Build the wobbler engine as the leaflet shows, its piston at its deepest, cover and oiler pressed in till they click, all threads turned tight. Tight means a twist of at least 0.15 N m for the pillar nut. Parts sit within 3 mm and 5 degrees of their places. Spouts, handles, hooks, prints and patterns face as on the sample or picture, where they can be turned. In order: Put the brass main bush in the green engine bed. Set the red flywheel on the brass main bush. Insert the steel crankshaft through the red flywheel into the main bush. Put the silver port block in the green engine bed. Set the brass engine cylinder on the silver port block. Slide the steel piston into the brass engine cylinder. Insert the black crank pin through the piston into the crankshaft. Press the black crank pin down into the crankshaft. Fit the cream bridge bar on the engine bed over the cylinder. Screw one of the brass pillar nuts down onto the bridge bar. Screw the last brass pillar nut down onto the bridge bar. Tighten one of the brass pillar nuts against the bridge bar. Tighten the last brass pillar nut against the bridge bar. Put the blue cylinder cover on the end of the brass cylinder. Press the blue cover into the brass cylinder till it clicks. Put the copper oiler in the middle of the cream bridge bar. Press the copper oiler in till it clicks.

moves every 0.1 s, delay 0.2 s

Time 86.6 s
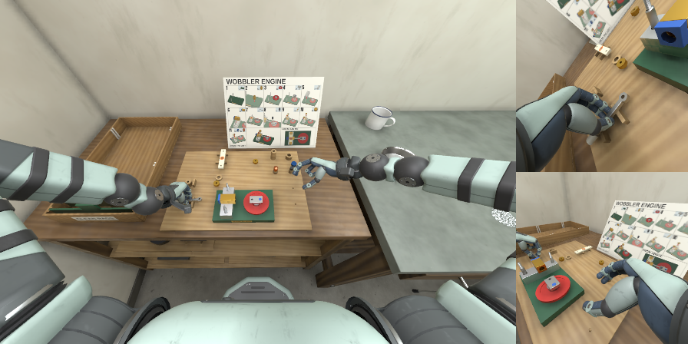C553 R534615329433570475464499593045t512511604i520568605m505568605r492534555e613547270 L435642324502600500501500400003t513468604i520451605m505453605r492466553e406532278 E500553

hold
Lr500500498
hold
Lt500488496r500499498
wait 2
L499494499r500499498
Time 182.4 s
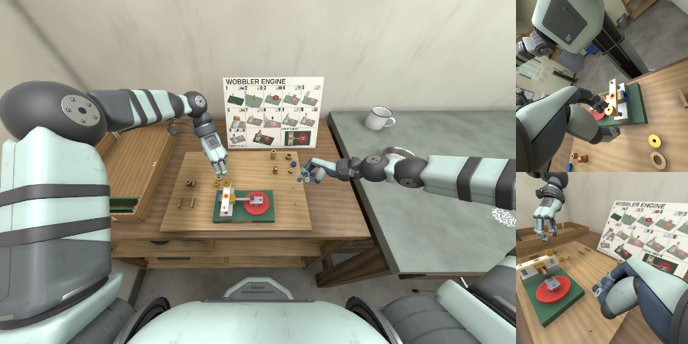C553 R534615329432569475464499593000t518537568i514541605m505537562r491534556e611544271 L466614338498600500440499580036t513485604i520436605m505436605r492467555e434537297 E500553

L491517507501480500500
L491521507501481500500
L491525506500481500500
L493530504500482500500
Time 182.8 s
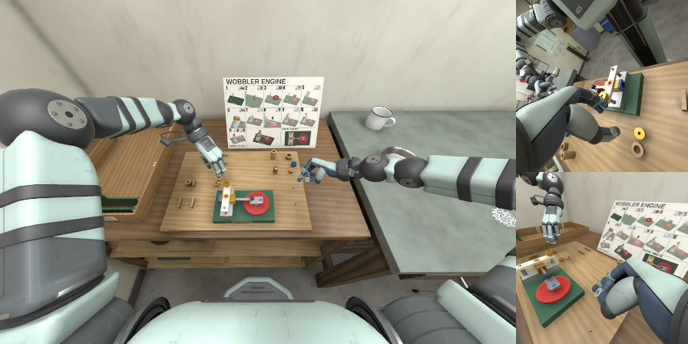C553 R534615329432569475464499593000t518537568i514541605m505537562r491534556e611544271 L462620342498600500419499559036t513485604i520436605m505436605r492467555e428540296 E500553

L495532503501485500500
L497525501501491500500
L499515499
L500506498
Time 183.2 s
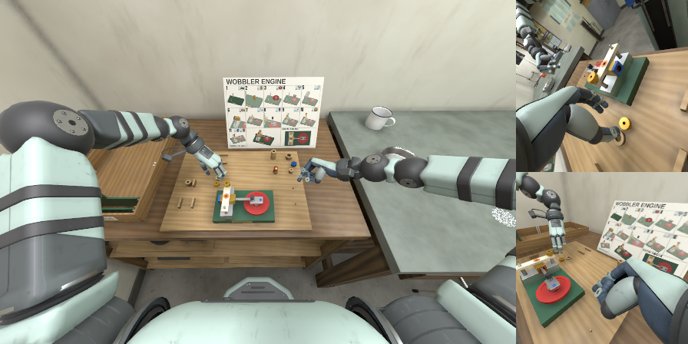C553 R534615329432569475464499593000t518537568i514541605m505537562r491534556e611544271 L459633344499600499407499536036t513485604i520436605m505436605r492467555e424545298 E500553

L500501499
hold
hold
L500505498
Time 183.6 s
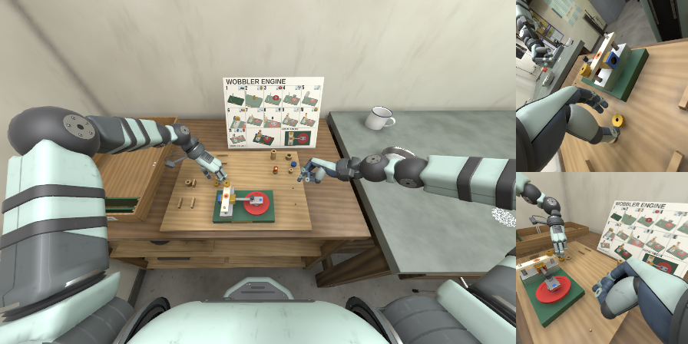C553 R534615329432569475464499593000t518537568i514541605m505537562r491534556e611544271 L459637345499600500406499533036t513485604i520436605m505436605r492467555e424547299 E500553

L501510498t500498500i500501500m500501500
L500513498m500500501e497512504
L500514499t500493499i500503500m500502500r500499499e497512503
L500511498t500499500i500501500m500502500r500500501e500510504
